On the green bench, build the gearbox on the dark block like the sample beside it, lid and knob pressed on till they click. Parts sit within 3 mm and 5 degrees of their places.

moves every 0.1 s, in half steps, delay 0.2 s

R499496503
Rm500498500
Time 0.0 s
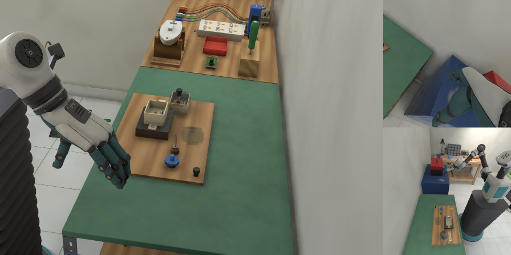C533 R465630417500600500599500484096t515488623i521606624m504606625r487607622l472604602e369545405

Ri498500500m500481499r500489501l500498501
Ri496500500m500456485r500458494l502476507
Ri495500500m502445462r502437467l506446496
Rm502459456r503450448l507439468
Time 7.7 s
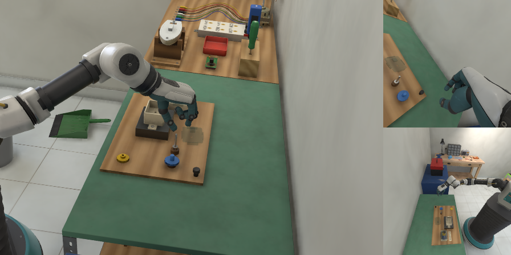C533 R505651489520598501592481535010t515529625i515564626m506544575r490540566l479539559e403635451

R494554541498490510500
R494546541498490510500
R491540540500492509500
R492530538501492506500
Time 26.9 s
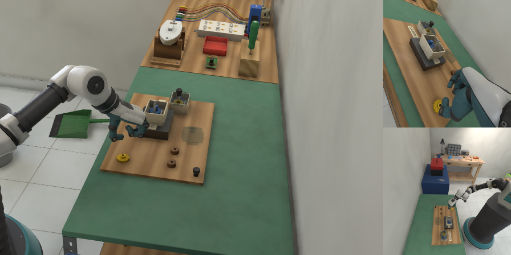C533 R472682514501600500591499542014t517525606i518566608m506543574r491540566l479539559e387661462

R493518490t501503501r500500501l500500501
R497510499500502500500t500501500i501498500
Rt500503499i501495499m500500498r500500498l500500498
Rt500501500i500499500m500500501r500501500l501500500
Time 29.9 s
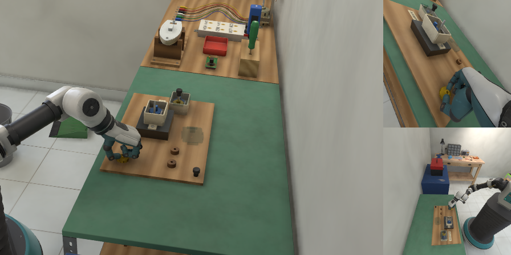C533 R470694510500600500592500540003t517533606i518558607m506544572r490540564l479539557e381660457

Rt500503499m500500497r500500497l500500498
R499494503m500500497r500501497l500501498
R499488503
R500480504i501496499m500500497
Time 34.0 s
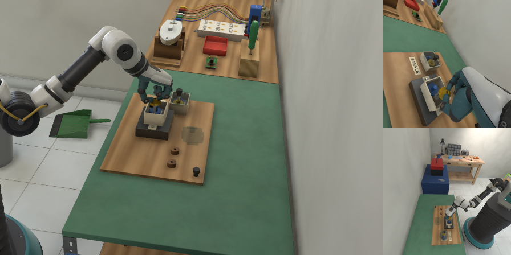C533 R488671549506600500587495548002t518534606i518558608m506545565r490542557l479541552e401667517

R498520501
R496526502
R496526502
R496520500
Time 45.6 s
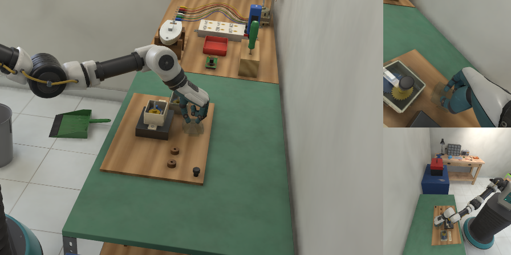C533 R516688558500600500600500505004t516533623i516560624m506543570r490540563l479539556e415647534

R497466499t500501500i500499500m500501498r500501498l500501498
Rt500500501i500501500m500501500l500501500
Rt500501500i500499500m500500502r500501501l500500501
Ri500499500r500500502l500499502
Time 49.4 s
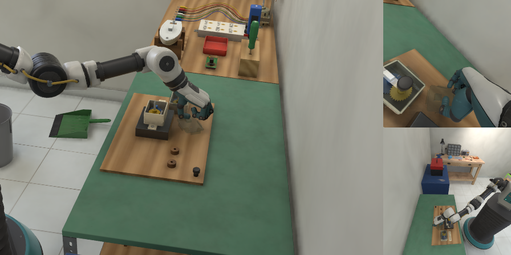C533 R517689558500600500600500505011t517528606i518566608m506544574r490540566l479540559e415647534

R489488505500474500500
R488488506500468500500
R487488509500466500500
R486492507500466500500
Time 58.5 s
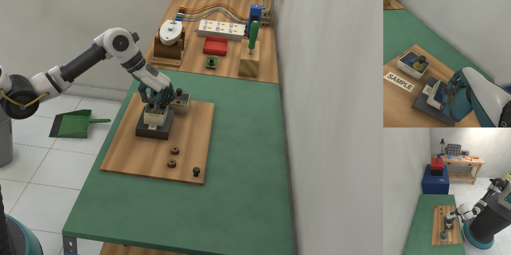C533 R489677555504600502599497486007t518531606i518562608m506545562r490543556l478542550e395666535

Rm500499506r500498504l500498504
Rr500499504l500499503
R496492502m500500506r500500504
R496472502m500500505r500500504l501498503
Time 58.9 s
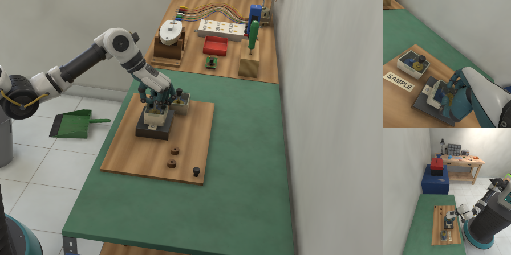C533 R489677555504600502599497486012t518528607i518566608m506544564r490542557l478541552e395666535

R499450498m500500505r500500503l501498503
R509442478l500499502
R523448452t499497500i499502499m500500502r500500502l500500502
R535480428
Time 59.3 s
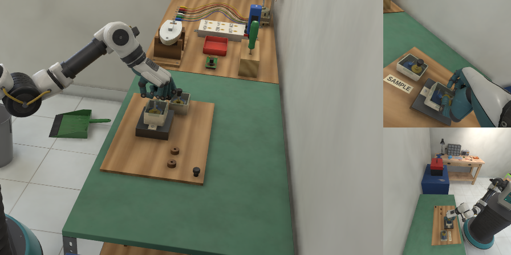C533 R489671555504600502599497486011t518528606i518566608m506544573r490542563l479539556e396665536

R544508410499498503500l501500502
R548528401r500499501l501500502
R548528401498498501500r500499501
R546528402498498501500r500499501l500500501
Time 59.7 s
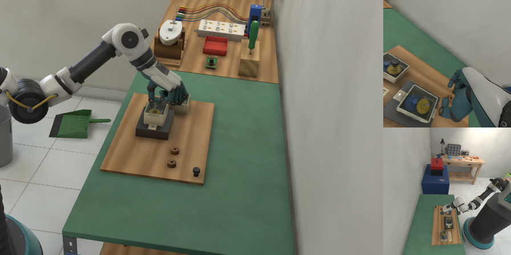C533 R497669539502600501599498487015t517526606i517568607m506544574r490541564l479539558e405662525

R546526402
R547526404500498500500r500500501
R547526404498498501500
R546524407
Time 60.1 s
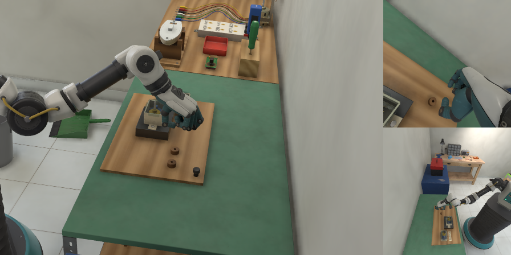C533 R506675521501600500599499488015t517526606i517568607m506544574r490540566l479539559e410660507

R541524414
R528526441500500500500
R516528465
R505516488
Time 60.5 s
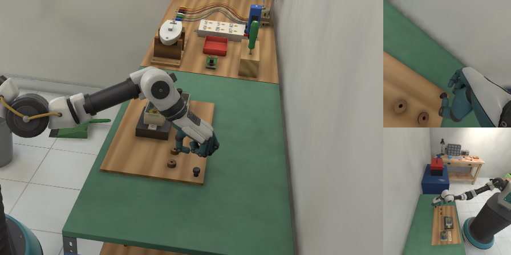C533 R517682500500600500599500489015t517526606i517568607m506544574r490540566l479539559e414654496

hold
hold
R496496500
hold
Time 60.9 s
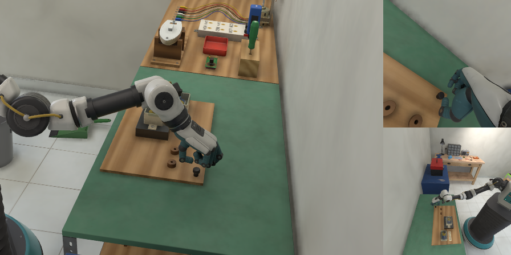C533 R519685498500600500599500489015t517526606i517568607m506544574r490540566l479539559e415653495

R496504502
R495518503
R493530504
R495532503
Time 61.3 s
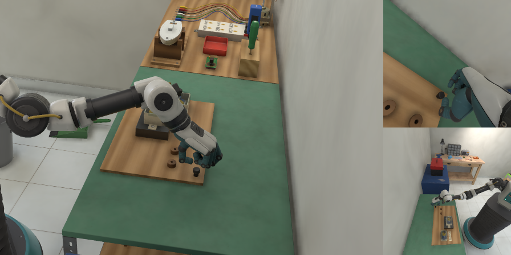C533 R518687498500600500599500489015t517526606i517568607m506544574r490540566l479539559e415653495

R496522502
R496508502
hold
hold
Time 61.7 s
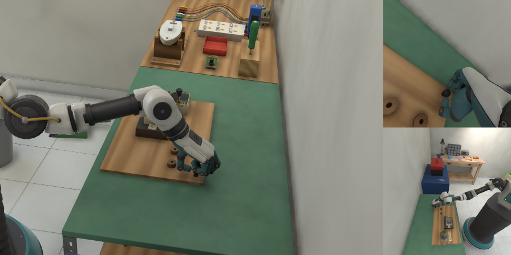C533 R518693498500600500599500489015t517526606i517568607m506544574r490540566l479539559e414655496

Rt501505500i501495500
hold
hold
Rt500502500i500495500
hold
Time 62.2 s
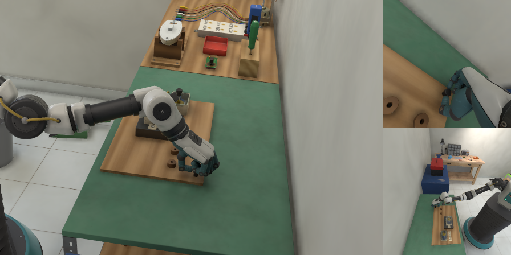C533 R518693498500600500599500489009t518530606i518564607m506544574r490540566l479539559e414655496

Rt500502500i500495500
Rt500500499i500499499
Rt500502498i500498498m500500498r500500497l500501498
Rt501503498i501497498m500500497l501500497
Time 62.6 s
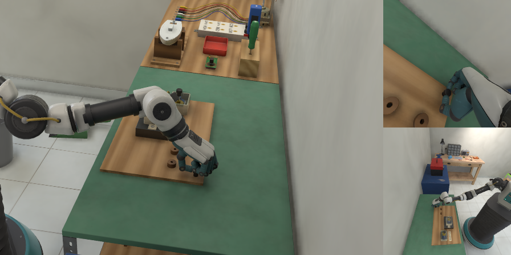C533 R518693498500600500599500489006t517530607i518561608m507544574r490540566l479539559e414655496

Rt501505498i501496498m500500497r500500497l501501497
Rt500504499i501495499m500500497r500500497l501501498
Rm500500497r500500497l501500498
Rm500500497r500500497l500500498
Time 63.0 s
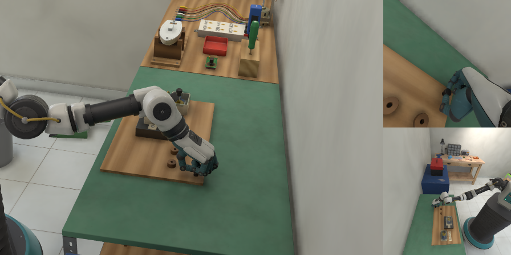C533 R518693498500600500599500489005t518532606i518561607m507544571r490540563l479540556e414655496

Ri501495497m500500497r500500497l500500498
R498490501
R496482502m500500497r500501497l500501498
R494472505
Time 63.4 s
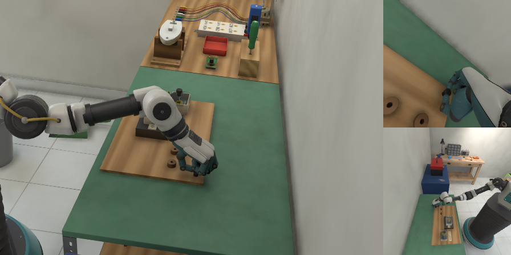C533 R518693498500600500599500489005t518532606i518560608m507544567r490540559l479540554e414655496

R490470512
R480464531m500501498r499501499l500501498
R466460551
R455456570
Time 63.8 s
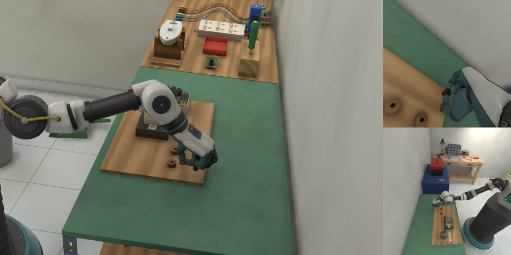C533 R517688500500600500599500489005t518532606i519561608m507544564r490541557l479541552e414655495

R450454582r500501499
R446454588
R445456589
R446458588
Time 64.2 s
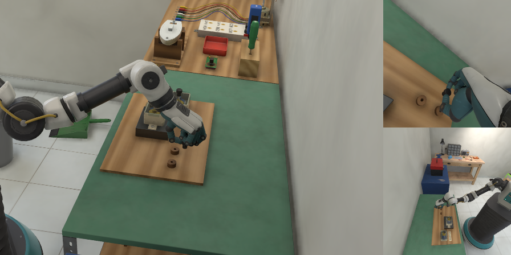C533 R510681512500600500599500489005t518532606i519561608m507545563r490542556l478542551e410659500

R446456588
R446454588
R448456587
R452462581
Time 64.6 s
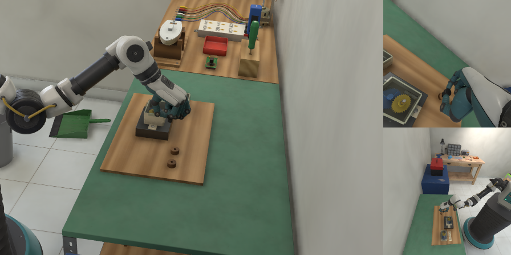C533 R497672532500600500599500489005t518532606i519561608m507545563r490543556l478542550e407663513

R457472569
R469486550500502500500
R481504528
R492510511
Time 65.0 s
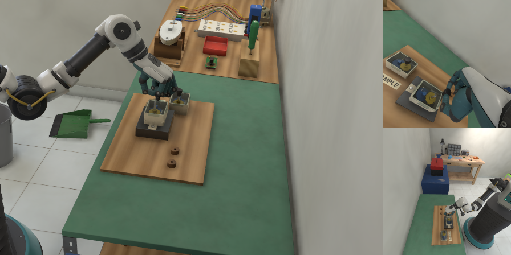C533 R488665547500600500599500489005t518532606i519560608m507545563r490543556l478542550e402663530

hold
hold
hold
R496496502
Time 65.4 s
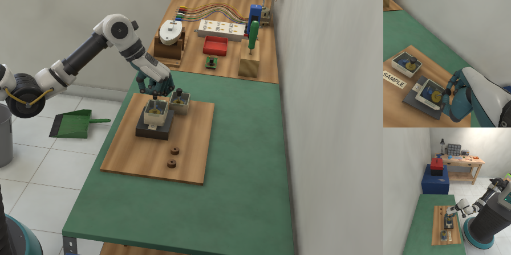C533 R487667550500600500599500488005t518532606i519560608m507545563r490543556l478542550e400663533

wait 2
R497500499498500496500
R496504500499500494500
R496508502499500494500
R496510502
R498508501
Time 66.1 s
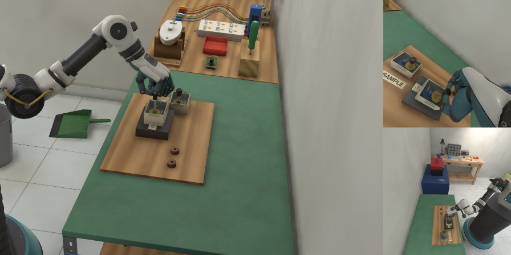C533 R487667549502600499599498488005t518532606i519560608m507545563r490543556l478542550e399664533

R498506501
hold
hold
hold
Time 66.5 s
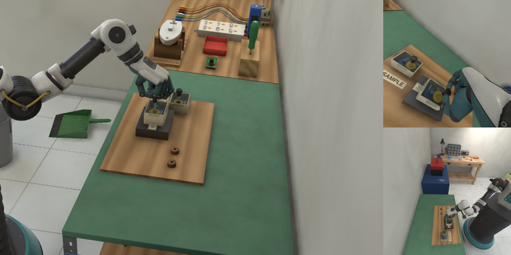C533 R487670550504600499599496488005t518532606i519560608m507545563r490543556l478542550e397665533

R497504499t501504499i501493497
R497510499t501506497i501491495l500500501
R497514499t501507497
R498512501t500508497i502490495
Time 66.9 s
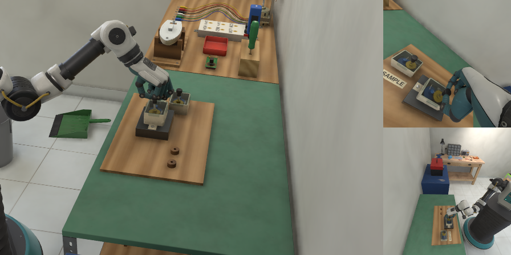C533 R487671550503600499599496488005t518532606i518560608m507545563r490543556l478542551e397666533

R496516502
R496522502
R496528502
R498532501
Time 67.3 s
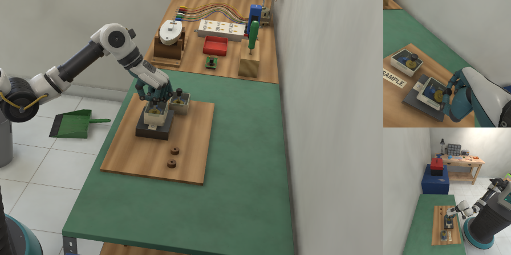C533 R487672549505600499599495488004t518533605i519560607m507545563r490543556l478542551e396666532

hold
R496528502
hold
R496526502
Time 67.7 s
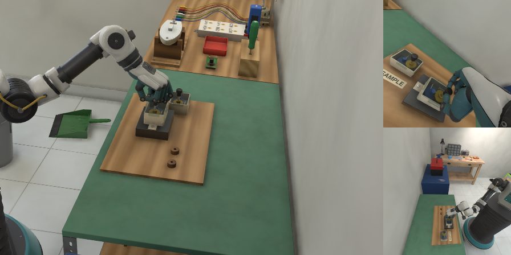C533 R487673549506600500599494487004t518534604i519560606m507545563r490543556l478542551e396667532

R496516502
R496504502
R496494502
R496488502
R495488503
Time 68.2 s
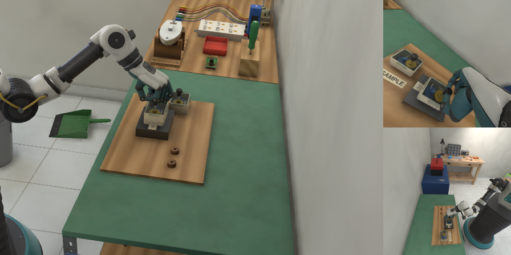C533 R487673549505600500599495487004t518534604i519561606m507545563r490543556l478542551e396667532

Rt500508496
hold
hold
hold
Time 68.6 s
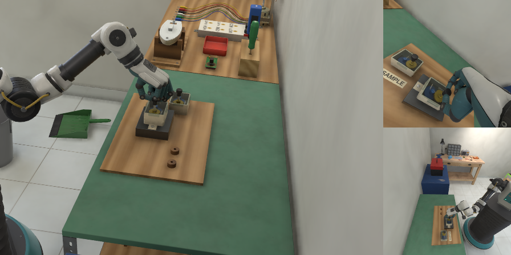C533 R487672550503600499599497488005t518533606i519560608m507545563r490543556l478542551e397666533

hold
R498492501
hold
hold
R497496499t500505498i500494498
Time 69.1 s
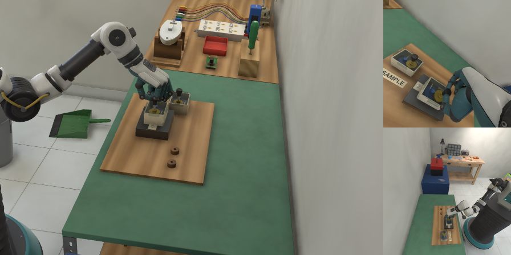C533 R487672550503600499599497488005t518533606i519560608m507545563r490543556l478542551e396666533

R497498499t500501500i500499500
Rt500498500i500502500
Rt500496501i500504500
Rt500492499i500508499m500499502r500499502l500499501
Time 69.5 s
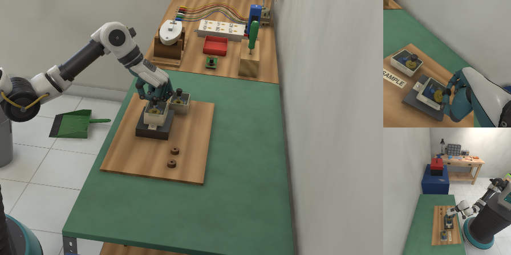C533 R487671549504600499599496488006t518532607i518561609m507545563r490543556l478542551e397666532

Ri499507499m500499506r500499504l501498503
Rt500497499i499504499m500498507l501497504
R496488502m500499507r500499506l501499505
R496468502m500500505
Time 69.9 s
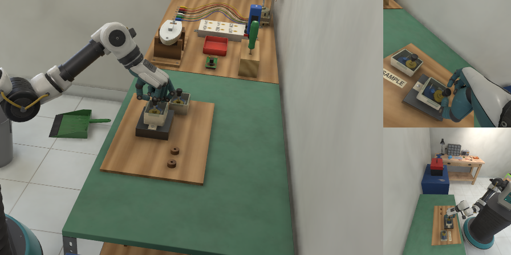C533 R487672549504600499599496488017t517524606i518569608m507544567r490542559l478540553e397666532

R500446500t498490502i498511502m500501504r500499505l500500503
R505426493t498485511i498519515r500500502
R516420483t498478517i498531517r500500502l500500502
R530430471t499472513i500524511r500500501
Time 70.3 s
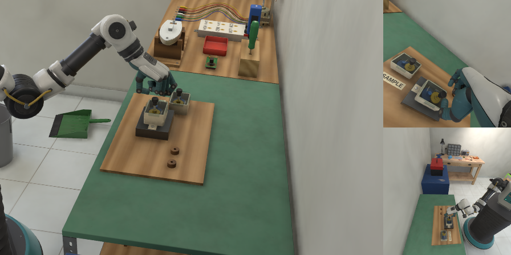C533 R487665549504600499599496488024t517520608i516575610m507543574r490540565l478539558e399664534

R535448464t502478506
R531464468t500489500i501504499
R519476479t499496499i500502499
R507486492
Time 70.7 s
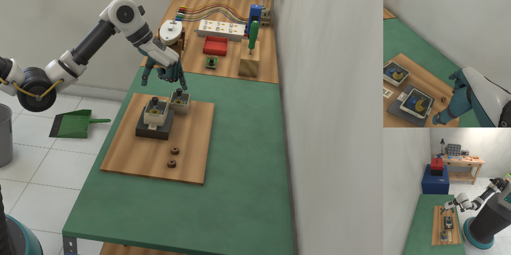C533 R494652543503600499599496488069t517490623i515603625m507544574r490540566l478539559e408657531

hold
hold
hold
hold
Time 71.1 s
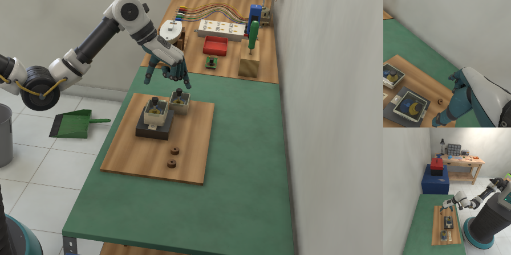C533 R496650541503600499599497488070t515488623i515602625m507544574r490540566l478539559e411654529

hold
hold
hold
hold
